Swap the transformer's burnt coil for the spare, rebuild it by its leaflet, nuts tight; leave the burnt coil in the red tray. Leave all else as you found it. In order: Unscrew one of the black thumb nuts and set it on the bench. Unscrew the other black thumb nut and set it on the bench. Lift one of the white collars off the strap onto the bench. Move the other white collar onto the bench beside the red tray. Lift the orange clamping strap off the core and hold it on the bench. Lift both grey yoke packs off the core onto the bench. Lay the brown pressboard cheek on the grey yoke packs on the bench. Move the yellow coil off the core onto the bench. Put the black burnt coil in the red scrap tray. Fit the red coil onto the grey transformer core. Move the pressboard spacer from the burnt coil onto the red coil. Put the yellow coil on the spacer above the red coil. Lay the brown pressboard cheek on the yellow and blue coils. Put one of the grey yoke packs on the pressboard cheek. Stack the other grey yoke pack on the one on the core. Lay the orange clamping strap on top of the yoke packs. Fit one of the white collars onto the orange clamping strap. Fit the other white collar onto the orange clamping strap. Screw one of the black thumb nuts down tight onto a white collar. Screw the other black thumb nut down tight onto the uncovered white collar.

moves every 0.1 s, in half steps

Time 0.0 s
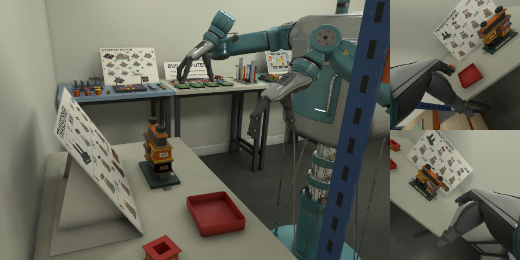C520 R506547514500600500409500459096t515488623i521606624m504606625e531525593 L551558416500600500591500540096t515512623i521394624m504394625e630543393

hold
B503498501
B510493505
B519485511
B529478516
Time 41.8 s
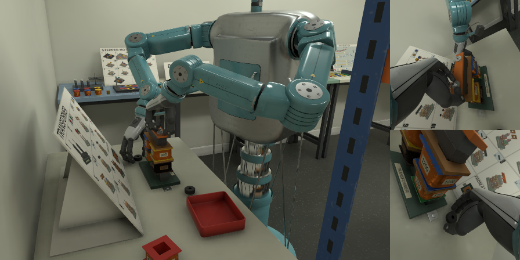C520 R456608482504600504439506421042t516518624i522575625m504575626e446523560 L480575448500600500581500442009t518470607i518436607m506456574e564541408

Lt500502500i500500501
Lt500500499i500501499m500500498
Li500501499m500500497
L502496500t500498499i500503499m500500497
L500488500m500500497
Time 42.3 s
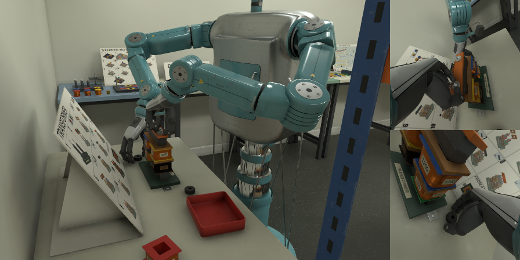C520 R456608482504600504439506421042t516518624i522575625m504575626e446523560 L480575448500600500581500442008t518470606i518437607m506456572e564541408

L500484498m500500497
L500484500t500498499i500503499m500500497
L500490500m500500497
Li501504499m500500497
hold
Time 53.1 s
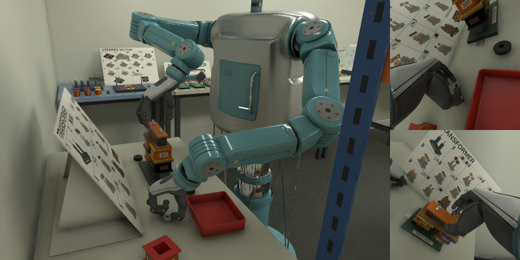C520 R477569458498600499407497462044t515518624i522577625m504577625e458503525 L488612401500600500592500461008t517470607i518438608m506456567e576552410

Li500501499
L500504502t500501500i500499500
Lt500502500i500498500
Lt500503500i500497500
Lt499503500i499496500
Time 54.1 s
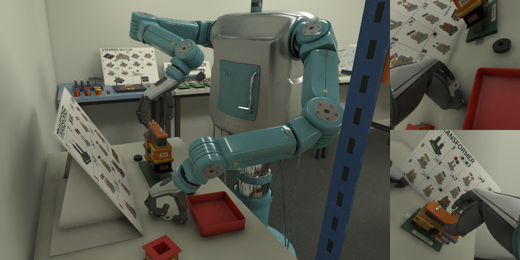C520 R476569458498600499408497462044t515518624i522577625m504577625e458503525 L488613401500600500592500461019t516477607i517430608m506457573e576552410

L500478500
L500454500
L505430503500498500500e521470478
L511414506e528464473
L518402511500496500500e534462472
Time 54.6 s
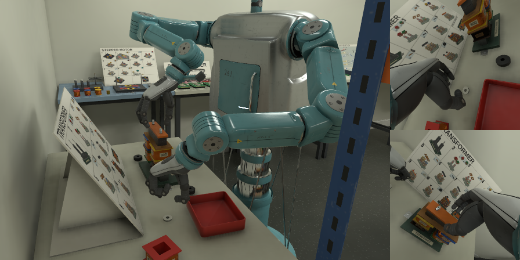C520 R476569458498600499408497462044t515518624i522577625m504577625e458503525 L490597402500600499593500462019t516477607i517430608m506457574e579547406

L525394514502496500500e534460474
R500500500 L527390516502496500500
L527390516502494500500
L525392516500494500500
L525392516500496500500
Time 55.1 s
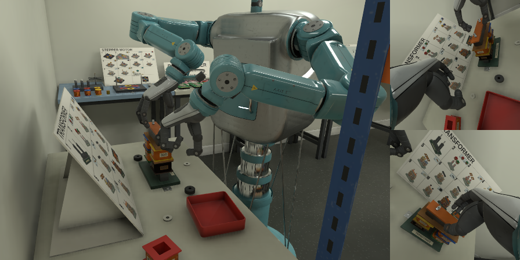C520 R476569458498600499408497462044t515518624i522577625m504577625e458503525 L496569406500600499594500467019t516477607i517430608m506457574e588536400

L525394516502496500500
L525406514502496500500
L516450512
L507498505500498498500
L502514502
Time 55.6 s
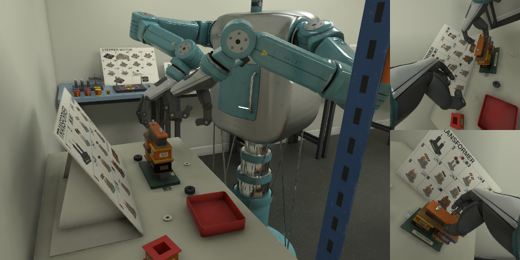C520 R476569458498600499408497462044t515518624i522577625m504577625e458503525 L501555409500600500595500470019t516477607i517430608m506457574e590530398

L500508500
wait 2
Lt501500501i500499502m500500501
Lt501505508i499492510m499499512
Lt501518516i501479517m498489532
Lt500529516i502472514m498460547
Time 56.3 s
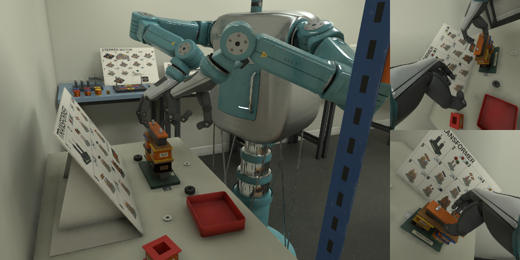C520 R476569458498600499408497462044t515518624i522577625m504577625e458503525 L501556409500600500595500470030t518483615i516420619m506456588e590530398

Lt500529508i504478506m498441538
Lt498519501i504489501m500454519
Li503494499m500474502
Lt498503499m500488499
Lm500493500
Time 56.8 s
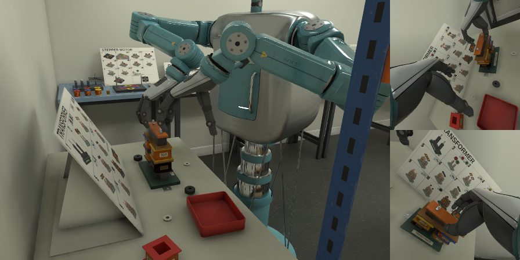C520 R476569458498600499408497462044t515518624i522577625m504577625e458503525 L501556409500600500595500470096t516512623i521396625m504398625e590531398

R500506500
R500516500
R500520500t500505500i500495500m500495500
R500518500
R500512500m500495500
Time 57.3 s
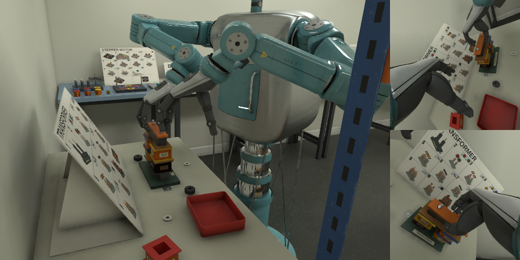C520 R476572458498600499407497462038t515521624i522573625m504573625e458505524 L501556409500600500595500470096t515512623i521395624m504394625e590531398

Rt500503500i500495500m500495500
R500502500t500503500m500495500
Ri500495500m500495500
Rt500503500i500495500m500495500
Rt500503500i500495500m500499500
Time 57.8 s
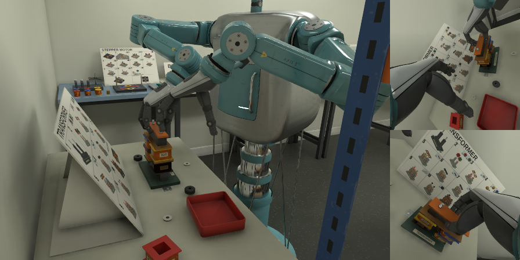C520 R476573458498600499408497462028t515524624i522567626m504567626e458506524 L501556409500600500595500470096t515512623i521395624m504394625e590530398

Rt500501500i499499500m500499499
Rt501507499i499496499m501497499
R502498500t501513497i499492497m501495498
R500496500t501515496i500491497m500494498
R500486500t501515496i500489497m500493498
R500474500
R500462500
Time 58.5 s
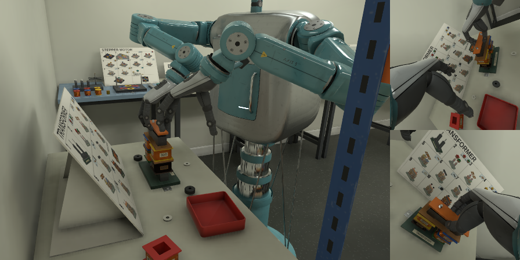C520 R476571458498600499408497462025t515526624i521566625m504566625e458504525 L501556409500600500595500470096t515512623i521395624m504394625e590531398

R500456502i499490497
R511466516500498500500e496476511 L496502511500496502500t500490501i500505501m500506500
R529486540500494500500e492480515 L485508531500488502500t500485501i500511501m500511500
R543508566500490500500 L472516555500478500500t500485501i500513501m500511500
R550522581500488500500 L463520573500472500500t500488500i500511500m500511500
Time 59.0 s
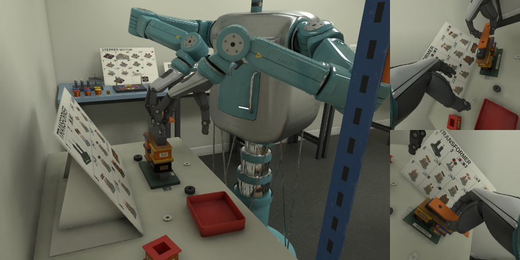C520 R482565465497600499409497458025t515526624i521565625m504566625e457500528 L498557415500600500598500478079t515499624i521405626m504403625e588532399

R546536582500486500500 L458522582500468502500t500487500i500511500m500512500
R534550575500486500500 L459524586500466502500t500487500i500510500m500512500
R519566566502488500500e487532518 L459524586500464502500t500488500i500511500m500512500
R501580557502488500500e484538525 L457524586500464502500t500496500i500510500m500512500
R486590549502486500500e483546533 L457524586500466502500t500498500i500505500m500505500
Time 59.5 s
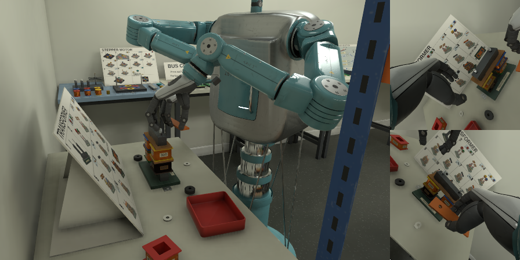C520 R489579484497600498415497448025t515526624i521565625m504566625e453508534 L487563436499600500600501508046t515483624i521422626m504421626e572539404

R479596544500486500500e482550539 L457524586500466502500t500502500i500501500
R478596538500488500500e487550534 L459522584500466502500t500496499i500503499m500501499
R481590531500490500500e489552534 L460524581500466502500t500499500i500502500m500503500
R487574520e493558534 L469528562500474502500t500498500i500503500m500502500
R493554509500498500500e500552524 L483534533500486502500t500492499i500506499m500503499
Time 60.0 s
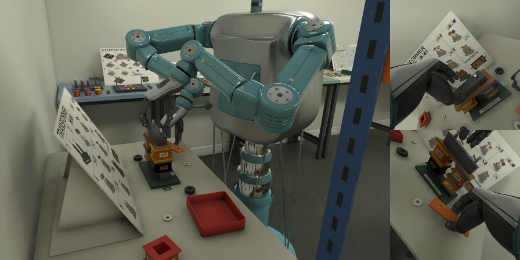C520 R484603493498600498420497440025t515526624i521565625m504566625e450522543 L477570457497600499593503536041t515481624i521426626m504425625e551546418

R500534502 L496532511t500499500i500501500m500501500
L500518502500500500500i500499500
L500504500
R498500500 Li500498500
Lt500501500
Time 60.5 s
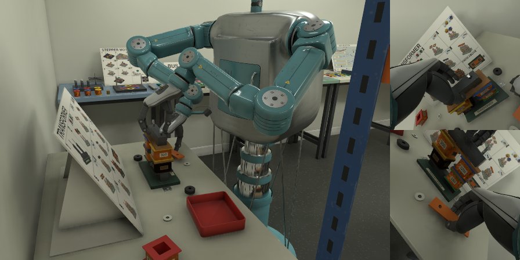C520 R484607493498600498420497440025t515526624i521565625m504566625e450526544 L476574459497600499592503538039t515480624i521426625m504426625e551548420

hold
hold
L502510500
L502522500t500498500i500503500m500503500
L502524500t500495500i500505500m500505500
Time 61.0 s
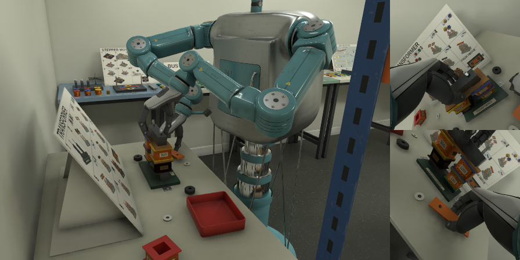C520 R484607493498600498420497440025t515526624i521565625m504566625e450526544 L476577459497600499592503538037t515480624i521427625m504427625e552549420

L500518500m500505500
Lt500496500i500505500m500505500
L500504500t500497500i500505500m500505500
Lt500497500i500505500m500505500
Lt500496500i500505500m500505500
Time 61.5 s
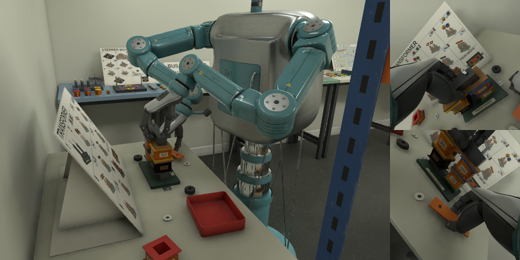C520 R484607493498600498420497440025t515526624i521565625m504566625e450526544 L476578458497600499592503538025t515474624i521434625m504434626e553550420

Lt500496500i500501500m500500499
Lt499500500i500501500m500501500
Lt500492498i500506498m500504498
Lt501484495i499512496m500508497
L500498500t502478493i499516495m500510497
L500490500
L500472500t502479493
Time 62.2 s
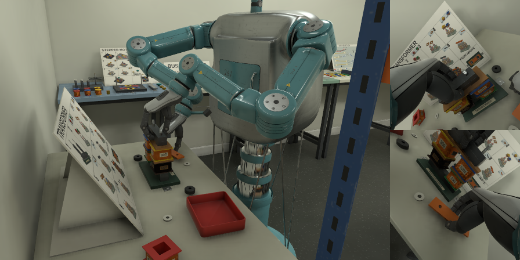C520 R483607493498600498420497440025t515526624i521565625m504566625e450526544 L476578458498600499592503538021t515472624i521436625m504436626e553550420

L500452500t502478493e485474492
R502498500 L500440500
L502440500
Rt500515496i500491498 L508436499
L522442497
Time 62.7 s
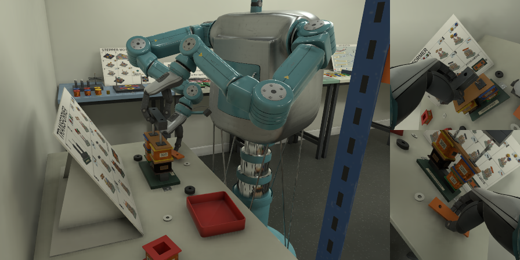C520 R484607493498600498420497440025t515526624i521565625m504566625e450526544 L477563458497600499592503538020t515472624i521436625m504436626e549544419

L553468487
L582498479
L586530478
L574554482
L557578487e580532483
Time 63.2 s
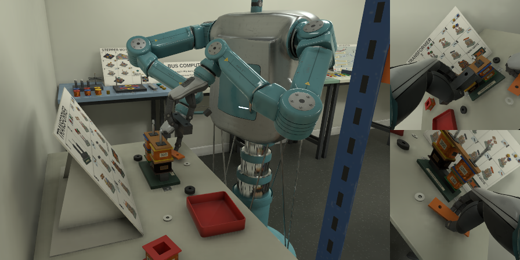C520 R484607493498600498420497440025t515526624i521565625m504566626e450526544 L496570454497600499592503538020t515472624i521436625m504436626e563548412

L547592490e579532489
L543598491e578532495
L541598491e577528500
L541596489e573522502
L539592492e566518506
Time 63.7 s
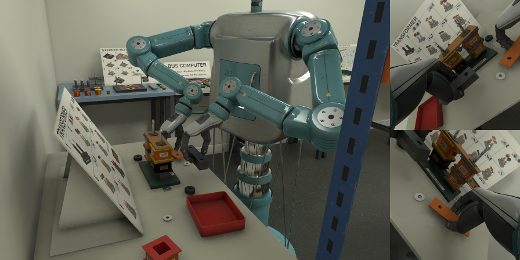C520 R484607493498600498420497440025t515526624i521565625m504566626e450526544 L507596451497600499592503538020t515472624i521436625m504436626e583555411

L527580494e546516509
L512562498e524514510
L502540500e509510509
L500528500t501483495i500511496m500507497e503506506
L500512500t500494499i500504499m500502499
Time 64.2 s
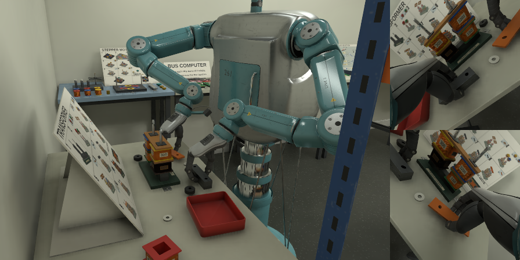C520 R484607493498600498420497440025t515526624i521565625m504566626e450526544 L509609450497600499592503538021t515472624i521436625m504436626e590559413

Lt500501500i500499500m500499500
Li500499500m500499500
Lt500502500i500498500m500498500
Lt500503500i500498500m500498500
Lt500506500i500495500m500493500
Lt500511500i500492500m500491500
